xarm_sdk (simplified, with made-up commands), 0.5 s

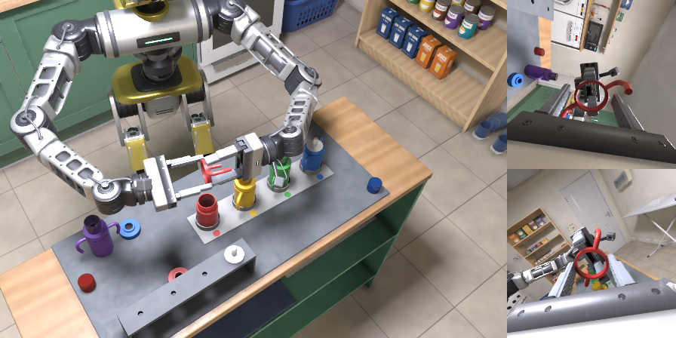R 569 -5 300, -1 100 -1, 94 1 -34, 59. L 570 14 299, 14 -99 -1, 3 0 100, 76. Base. Camera 1234 -151 1185, -57 23 -79, 33 94 4
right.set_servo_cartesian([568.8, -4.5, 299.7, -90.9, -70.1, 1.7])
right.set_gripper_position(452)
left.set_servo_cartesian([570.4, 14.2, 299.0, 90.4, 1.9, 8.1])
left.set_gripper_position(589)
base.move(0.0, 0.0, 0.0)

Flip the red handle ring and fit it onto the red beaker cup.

right.set_servo_cartesian([568.7, -23.6, 301.8, -91.7, -69.7, 2.4])
right.set_gripper_position(375)
left.set_servo_cartesian([570.0, 40.5, 299.1, 90.4, 1.9, 8.1])
base.move(0.0, 0.1, 0.0)
